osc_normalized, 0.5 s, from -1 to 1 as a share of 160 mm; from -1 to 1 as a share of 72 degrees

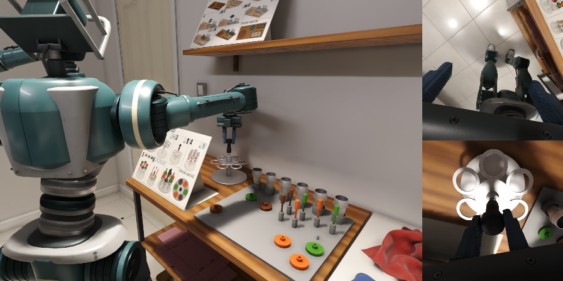R 537 -425 191, -1 0 -100, -22 -98 0, 30. L 309 170 389, 0 0 -100, 0 -100 0, 110. Base. Camera -552 -432 511, 96 8 -28, 8 -100 -1

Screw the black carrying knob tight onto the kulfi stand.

[0.001, 0.001, -0.059, 0.000, 0.000, 0.000, 1.00, 0.000, 0.000, 0.000, 0.000, 0.000, 0.000, -1.00, 0.000, 0.000, 0.000]
